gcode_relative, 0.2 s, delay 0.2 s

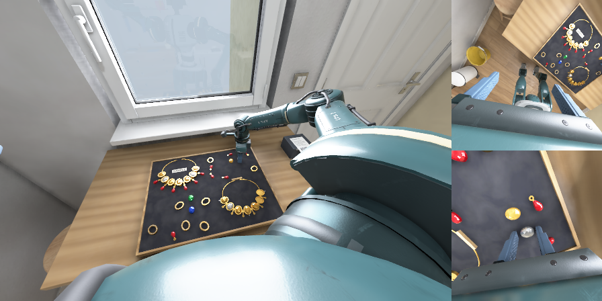R 463 -449 835, 1 0 -100, 73 -69 1, 37. L 389 150 1276, 0 0 -100, 0 -100 0, 110. Base. Head -39 44. Camera 93 -52 1403, 56 -46 -69, -63 -77 0

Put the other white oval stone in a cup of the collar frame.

T1 G91 G1 X0.0 Y-0.1 Z-0.3 A0.0 B0.0 C0.0 S20.8
